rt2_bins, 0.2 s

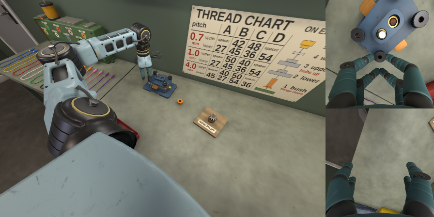R 376 -249 269, -1 0 -100, 66 75 -1, 112, tips 19 -66 131, 19 66 131, -19 66 131, -19 -66 131. L 415 522 88, -1 0 -100, -46 -89 0, 20, tips 19 18 131, 19 -18 131, -19 -6 130, -19 5 130. Base. Head 47 52. Camera 104 56 522, 42 44 -79, 73 -68 0

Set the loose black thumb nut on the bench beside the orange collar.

0 128 128 128 128 128 128 0 128 128 128 128 128 128 128 128 128 128 128 128 127 126 128 128 128 166 243 128 128 128 128 128 128 128 128 128 128 128 128 128 128 128 128 128
